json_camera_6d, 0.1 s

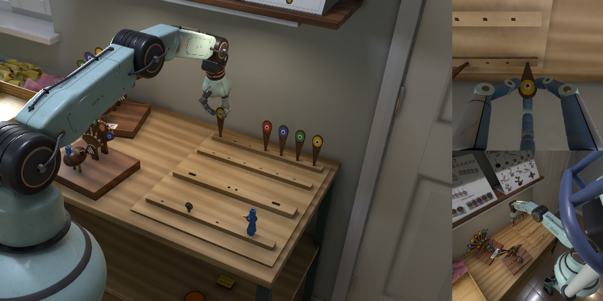R -20 -133 1612, 8 69 72, -53 -58 62, 28, tips 0 -22 146, 18 10 146, -20 11 146. Base. Camera 919, 3 -83 -56
{"arm": {"position": [-0.020, -0.133, 1.612], "rotation": [-0.842, 0.433, -0.323, -0.534, -0.578, 0.617], "gripper": 0.028, "thumb": [0.000, -0.022, 0.146], "index": [0.018, 0.010, 0.146], "middle": [-0.020, 0.011, 0.146]}, "base": [0.000, 0.000, 0.000]}

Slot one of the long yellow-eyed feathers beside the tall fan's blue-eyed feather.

{"arm": {"position": [-0.021, -0.119, 1.621], "rotation": [-0.842, 0.434, -0.322, -0.534, -0.579, 0.616], "gripper": 0.020, "thumb": [0.000, -0.018, 0.146], "index": [0.014, 0.008, 0.146], "middle": [-0.016, 0.009, 0.146]}, "base": [0.000, 0.000, 0.000]}
